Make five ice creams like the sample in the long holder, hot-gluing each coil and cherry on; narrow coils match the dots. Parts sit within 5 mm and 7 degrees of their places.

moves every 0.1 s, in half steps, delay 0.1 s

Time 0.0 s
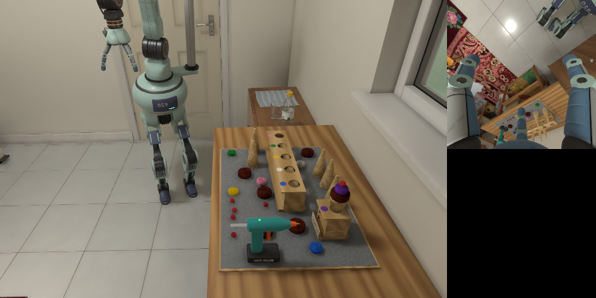C534 R394598562500600499595501533142t500418647i571541647m429541647e410520646

hold
R500494500
R500480500e500482500
R500464500e500464500
R500454498e498456500
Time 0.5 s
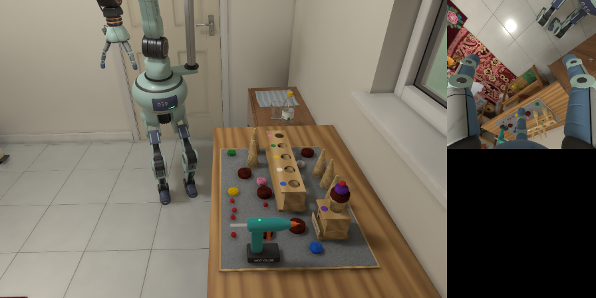C534 R394595562500600499595501533142t500418647i571541647m429541647e410519646

R502450498e500458502
R500454500e500458500
R500464500e498456500
R500482500e498464498
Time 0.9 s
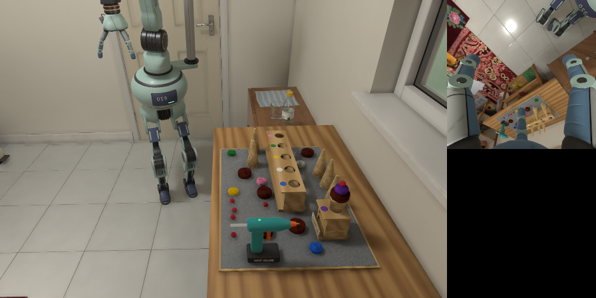C534 R394584562500600499595501533142t500418647i571541647m429541647e410509646

R500498500
hold
hold
hold
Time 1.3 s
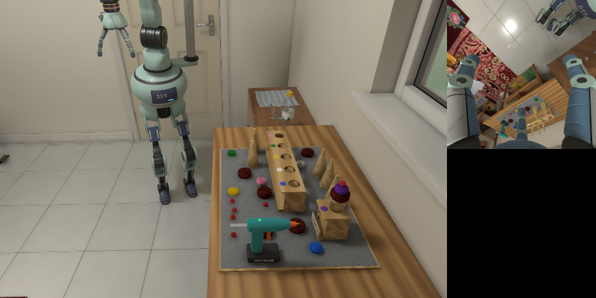C534 R394583562500600499595500533142t500418647i571541647m429541647e410505646

hold
hold
B501498502
B503496504
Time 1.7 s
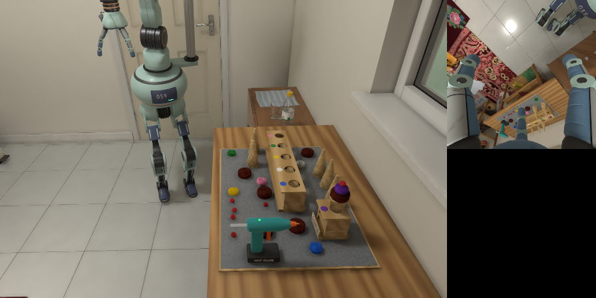C534 R394583562500600499595501533142t500418647i571541647m429541647e410505646

B505494507
B507492509
B508490511
B509488512
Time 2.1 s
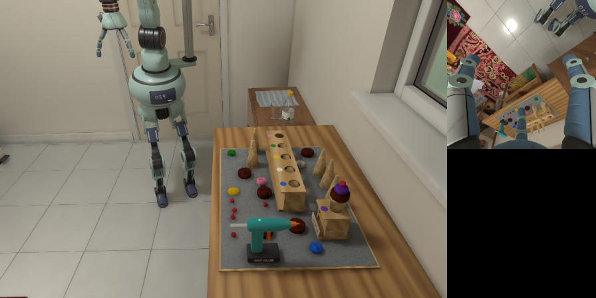C534 R395583558500600499594501535142t500418647i571541647m429541647e409505643

B511486514
B512484517
B514482519
B515481521
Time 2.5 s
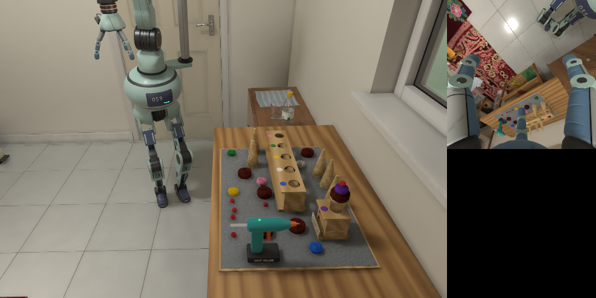C534 R395583551500600499592501539142t500418647i571541647m429541647e405505637

B517479523
B518477524
B519475526
B521474528
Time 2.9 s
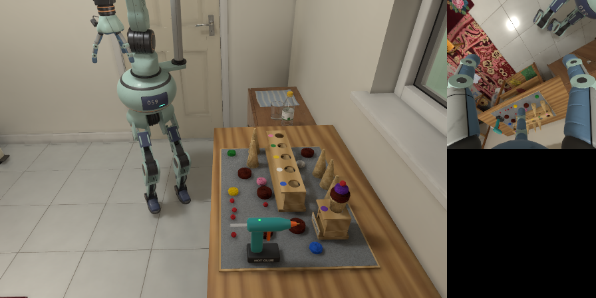C534 R396583540500600499589501546142t500418647i571541647m429541647e401505627

B522473530
B523471532
B524470533
B526469534
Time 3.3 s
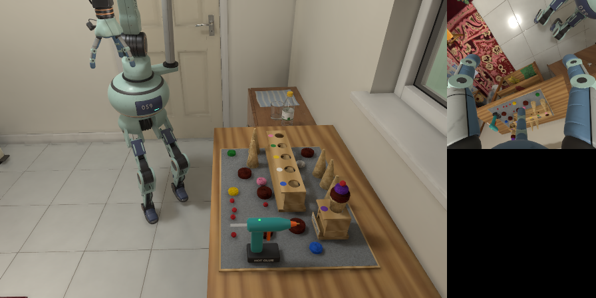C534 R400583526500600499584501554142t500418647i571541647m429541647e396505613

B526468535
B527466536
B528465537
B529464539
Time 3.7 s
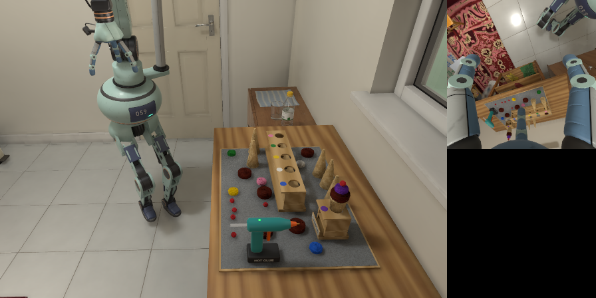C534 R405583509500600499578501563142t500418647i571541647m429541647e391505596

B529465539
B530464540
B531462541
B531462541
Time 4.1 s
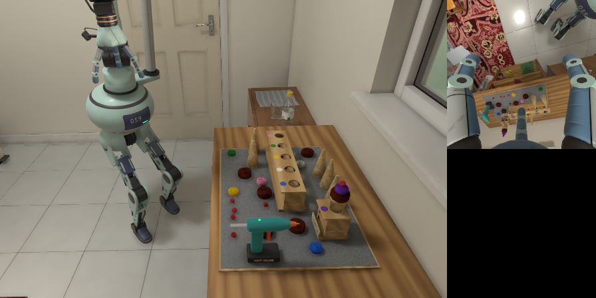C534 R413583492500600499570501572142t500418647i571541647m429541647e389505577

B531462541
B531462542
B532461542
B532461542
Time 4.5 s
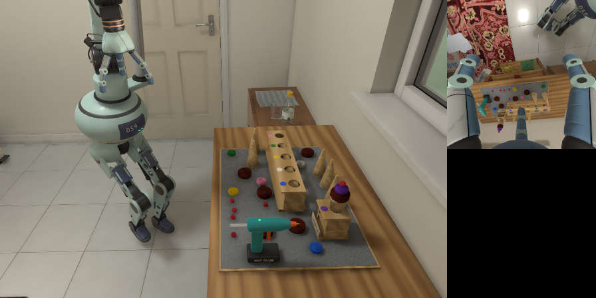C534 R423583475500600499560501580142t500418647i571541647m429541647e389505556

B532461543
B532461543
B531462542
B531462541
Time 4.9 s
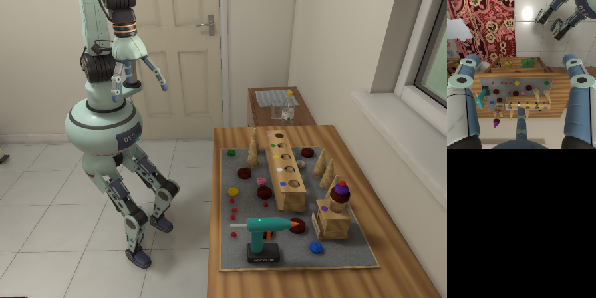C534 R436583459500600499549501587142t500418647i571541647m429541647e391505535

B531462541
B531462541
B530463540
B529464539
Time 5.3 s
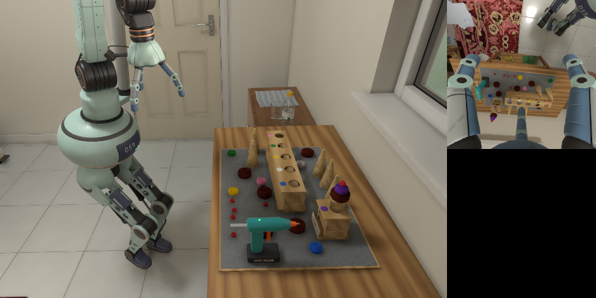C534 R450583445500600499537501593142t500418647i571541647m429541647e396505515

B528465538
B528466537
B527467536
B526468535
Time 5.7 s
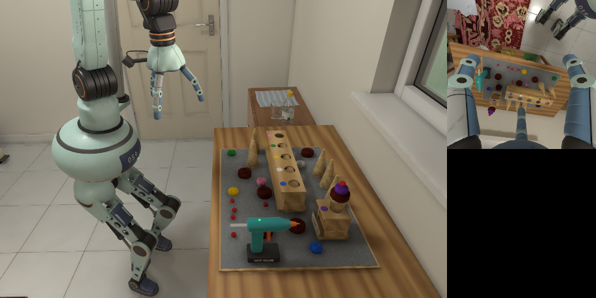C534 R465583434501600499526501596142t500418647i571541647m429541647e403505497

B525469534
B524470532
B523471531
B522473529
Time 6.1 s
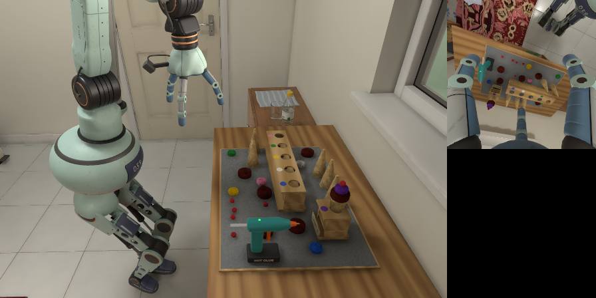C534 R479583426501600499516501599142t500418647i571541647m429541647e411505482

B521475527
B519476526
B518477525
R498500500 B517479523
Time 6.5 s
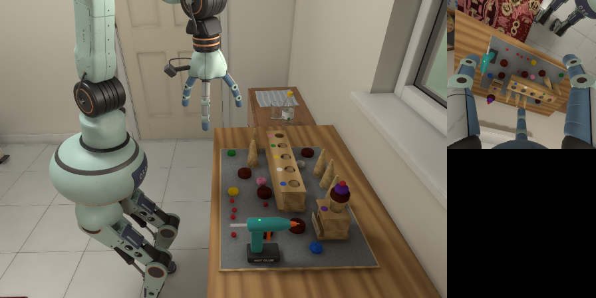C534 R491583421501600499508501600142t500418647i571541647m429541647e419505470

B515481520
B513483518
B512484517
B511486515
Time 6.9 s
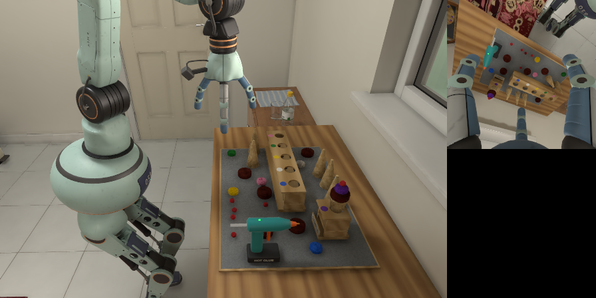C534 R500583418501600499502501600142t500418647i571541647m429541647e426505462

B509488513
B507491510
B506493508
B505494506
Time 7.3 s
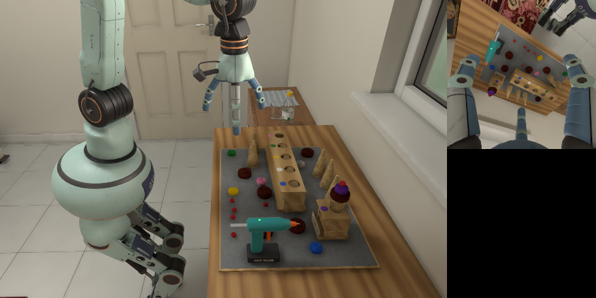C534 R505583416501600499498501600142t500418647i571541647m429541647e430505457

B503496504
hold
hold
hold
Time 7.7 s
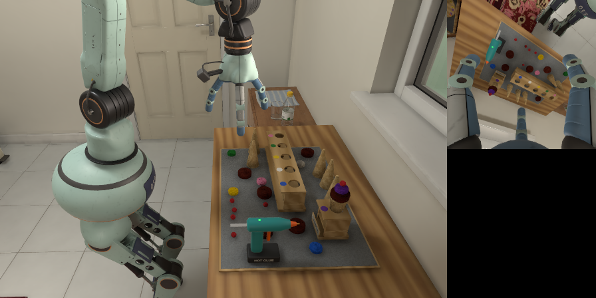C534 R507583415501600500497500600142t500418647i571541647m429541647e431505456

hold
hold
R502498508500502498500t500509500i492495500m508495500
R504496522500504498500t500512500i490494500m510494500
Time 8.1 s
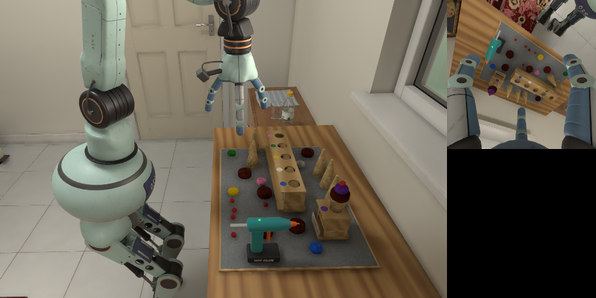C534 R507583416501600500497501600142t500419647i570541647m430541647e431505456

R510502542500508498500t500511500i491495500m509495500
R514514558500512500500t500508499i491495499m509495499
R516522566500514500500t500506500i491495500m509495500
R516528568502518502500t500505500i491495500m509495500
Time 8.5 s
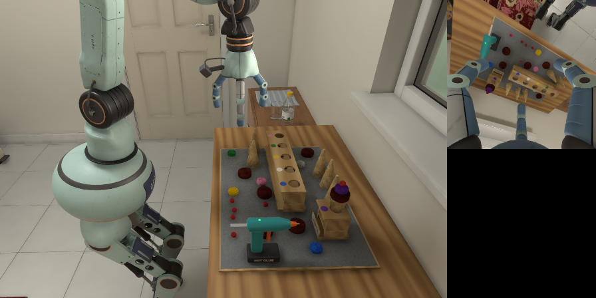C534 R509585426502600499505501600116t500433647i557533647m443533647e430504457

R514534566502520502500t500506500i490494500m510494500
R516536564502522502500t500507500i490494500m510494500
R516534564502526502500t500508500i490494500m510494500
R516536564502528502500t500508500i490494500m510494500
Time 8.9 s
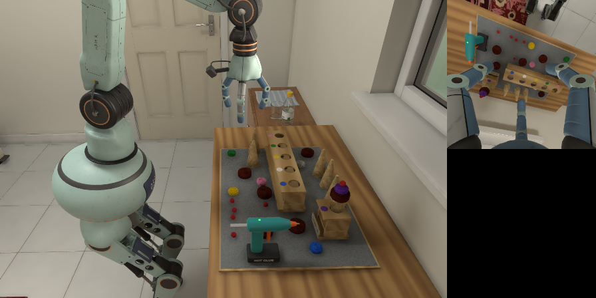C534 R513592441500600500521500598093t500441647i545526647m455526647e431505458

R514538564502530502500t500508500i490494500m510494500
R514538562500530500500t500508500i489494500m511494500
R514538562500532500500t500508500i491495500m509495500
R516538562500534500500t500511500i495497500m505497500
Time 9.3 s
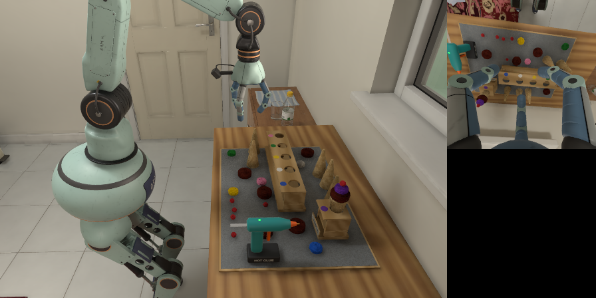C534 R516601455499600500542501591068t500451647i533519647m467519647e436506459

R516540564500536500500t500512500i497498500m503498500
R514542562500536500500
R514542560500536500500t500507498i489494496m511494496
R514540562500536500500t500504500i499500500m501500500
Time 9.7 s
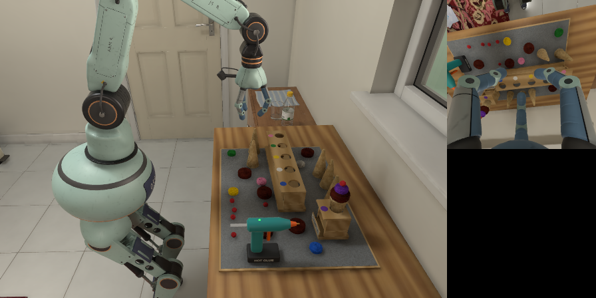C534 R519610469499600500565501576052t500464647i529516647m471516647e442508461

R514540560500536498500t500509498i491495497m509495497
R514542560500536498500t500501501i505503502m495503502
R514542560500536498500
R516544560500536498500
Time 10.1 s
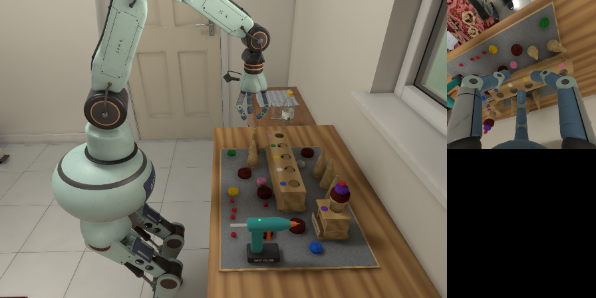C534 R522619482499600499584501555042t500469646i525514646m475514646e450511465

R514544560500536498500i502501500m498501500
R514546558502534498500
R514546558502532498500
R512546558500532498500
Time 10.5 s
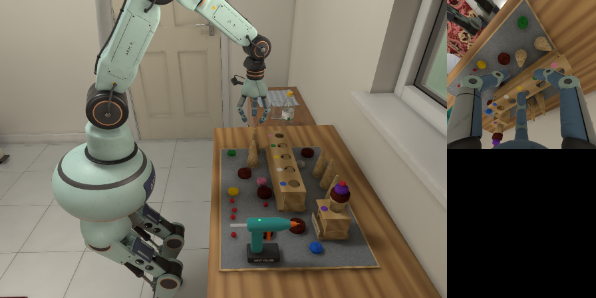C534 R525629495500600500595500531049t500468647i528516647m472516647e458516471

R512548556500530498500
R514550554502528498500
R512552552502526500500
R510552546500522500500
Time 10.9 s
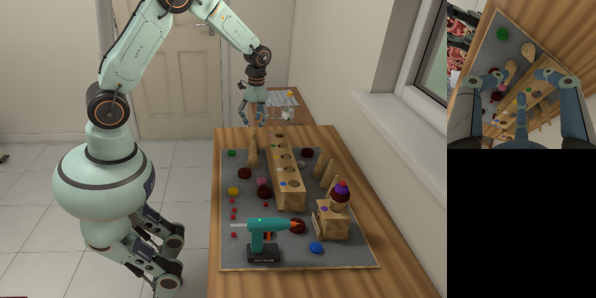C534 R528640508500600500600500508049t500468647i528516647m472516647e465523478

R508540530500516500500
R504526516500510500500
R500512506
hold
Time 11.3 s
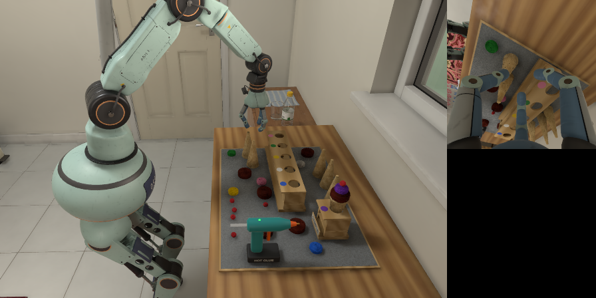C534 R530647514500600499600500498049t500467647i528516647m472516647e471529483

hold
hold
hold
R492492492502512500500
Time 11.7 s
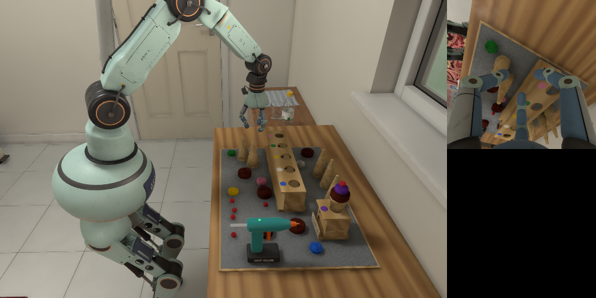C534 R529647514500600500600500498049t500467647i528516647m472516647e471529483

R480486482502528498500
R458490466500550498500
R444498456500566500500
R454506464500558502500
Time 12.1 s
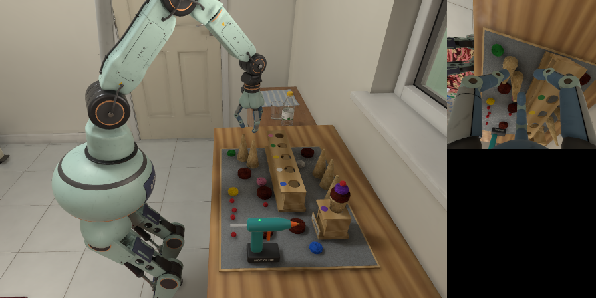C534 R523646509501600500595499470049t500467647i528516647m472516647e467525480

R472512478498536502500
R488510490498518502500
R496504496
hold
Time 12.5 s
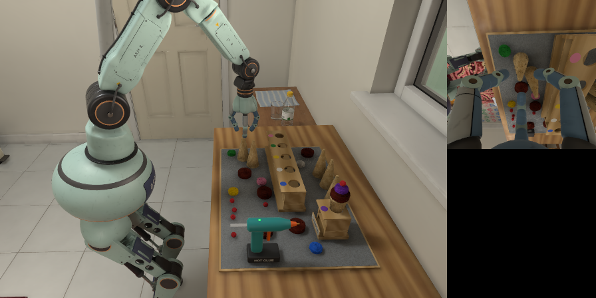C534 R518647504500600500585500448049t500467647i528516647m472516647e464522478

hold
hold
R500510500
R498526500
R498548498
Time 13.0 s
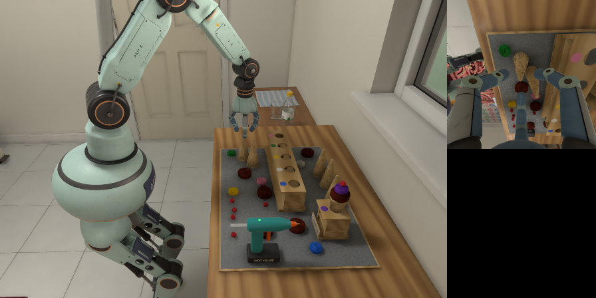C534 R518648504500600500585500448049t500467647i528516647m472516647e465522478

R498568498
R498574498
R498570498
R498552498
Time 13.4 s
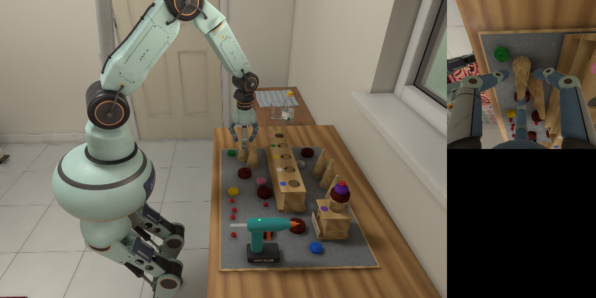C534 R517662504500600500585500448049t500467647i528516647m472516647e472529481

R500530500t500505500i496498500m504498500
R500512500
Rt500506500i496498500m504498500
R500500500t500505500i496497500m504498500
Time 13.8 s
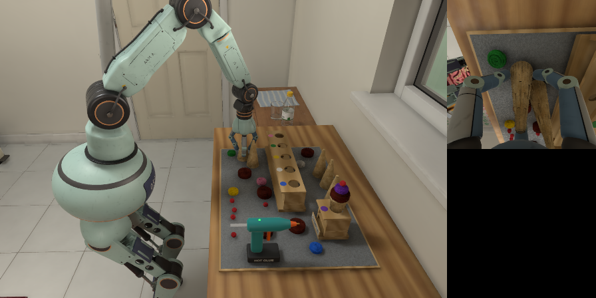C534 R517669504500600500585500448043t500471647i526515647m474515647e476534482

Rt500505500i496497500m504498500
Rt500503500i496497500m504497500
Rt500500499i501500500m504497500
Rt500503499i498499499m501499499
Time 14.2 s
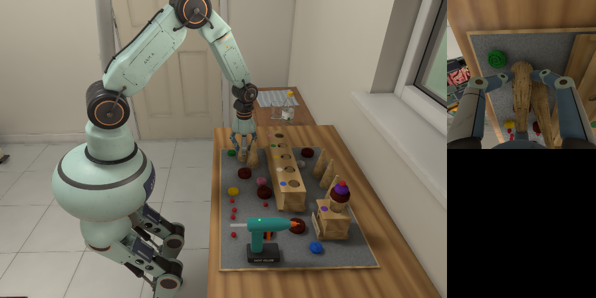C534 R517669504500600500585500448035t500475647i523513647m478512647e476534482

Rt500507498i493496497m505497498
Rt500509497i490494496m507496496
R500498500
R500490502502500498500m508496497
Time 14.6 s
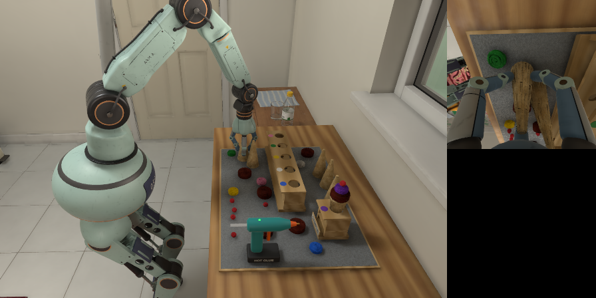C534 R517669504500600500585500448033t500477647i522513646m479512646e476534482

R502478510504500494500
R508462538516496476500
R516456570528492458500
R518470588532486450500
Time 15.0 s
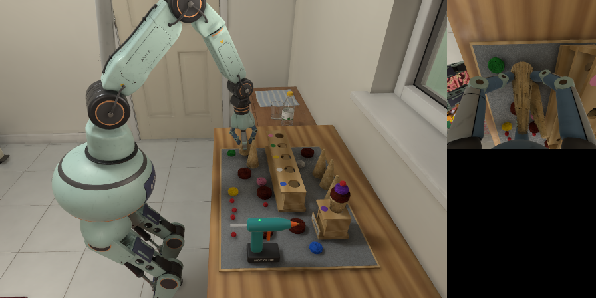C534 R519663510513599509586493449033t500477646i522513647m479512646e472529482

R522490596534484448500t500508497i490493496m509495496
R524502598534488448500i489492495m510494496
R520512600534492450500t500509497i488492495m511494495
R522524600534500450500
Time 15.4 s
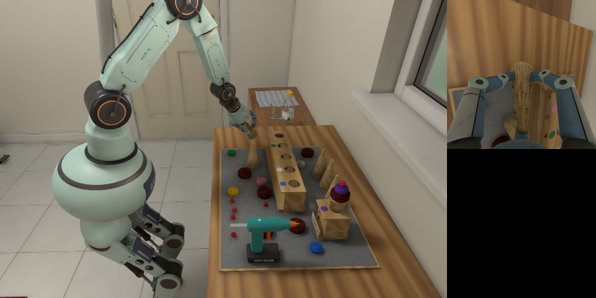C534 R525660532546582535584473453033t500477647i522513646m480512646e469528486

R522534596534506452500
R518548578526506460500
R512556554516504470500
R506542528508504484500
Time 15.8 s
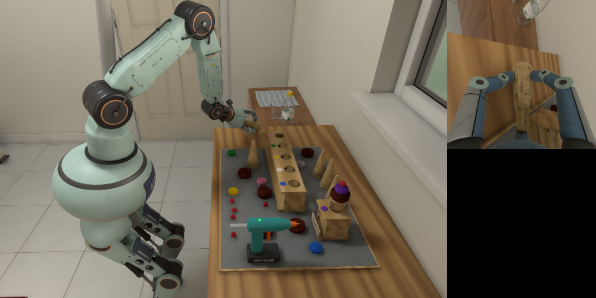C534 R529668551569555547572459444032t500477647i522513646m480512646e477546503

R500522510504502494500t500507497i491494496m508496497
Rt500502499i497498499m503498499
Rt500499500i501501500m499501500
Rt500497500i503502500m497502500
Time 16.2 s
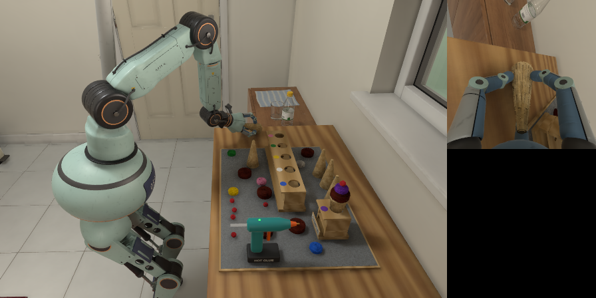C534 R530672553572550548569457442034t500476647i523513647m479512646e479555508

hold
R500502498t500498500
Rt500497500
R498504498m499500500
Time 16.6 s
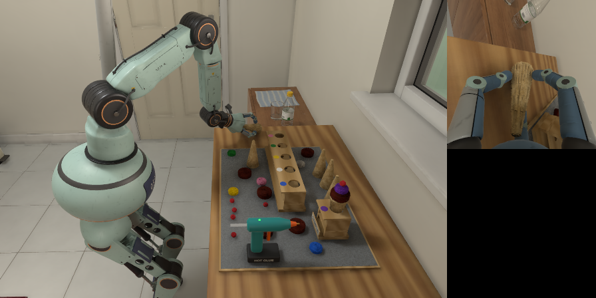C534 R530672553572550548569457442040t500473647i525515647m477514646e479555508

R494506498
R490510494m499500500
R488512492
R490510494
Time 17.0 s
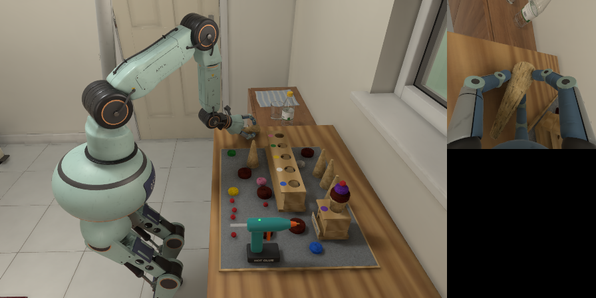C534 R528674552572550548569457442042t500471647i525515647m476514646e479557509

R494506496t500494500i505503500m494503500
R498502498498498506500t500486500i512507500m487507500
R502500502494498514500
R508496504490496526500
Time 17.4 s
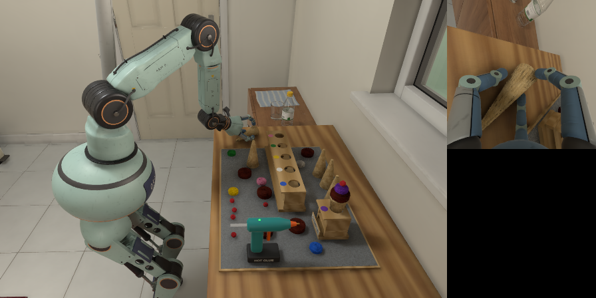C534 R527675551570553548571458443060t500461647i532519647m468518647e480557508

R510494506486494538500m497502500
R512494506482494542500
R512494508480494542500
R512496506478498542500
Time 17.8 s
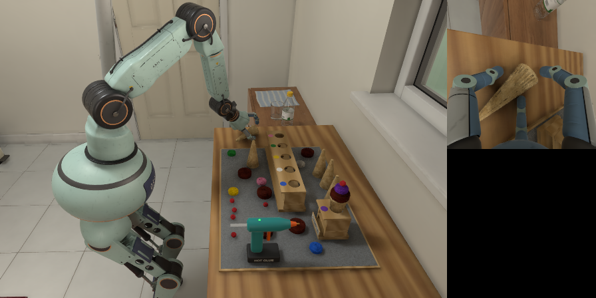C534 R529675553551575543582473450070t500457647i537522647m463521646e477548503

R512496506476500542500
R510498508476502542500
R510500508476504542500
R510502510472500540500
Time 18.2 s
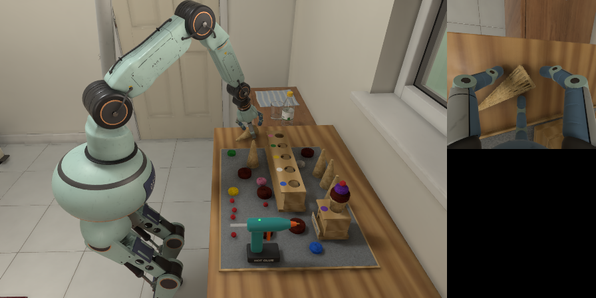C534 R531675554525593528587491452070t500457647i537522647m463521646e477546501

R510502508470496536500
R510504508468496532500
R508504506468496526500
R506502504474496518500
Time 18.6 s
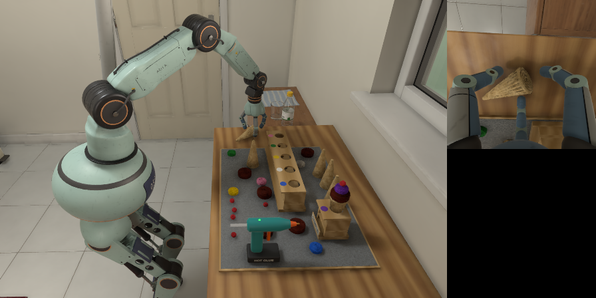C534 R533675555500600505589503455070t500457647i537522647m463521646e481557507

R504500502484498510500
hold
R498500500498500502500
hold
